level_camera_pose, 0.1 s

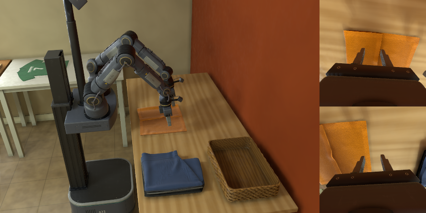R 29 1009 1545, 12 99 3, 13 2 -99, 47. L 62 1008 1775, 18 98 3, 13 0 -99, 46. Base. Camera 1111, -1 50 86, 100 3 0
R507752636512599503513502401047 L516752694518598503513500401046 B500500500

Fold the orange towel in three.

R499753633512599503513501401047 L520752689519598502513500401046
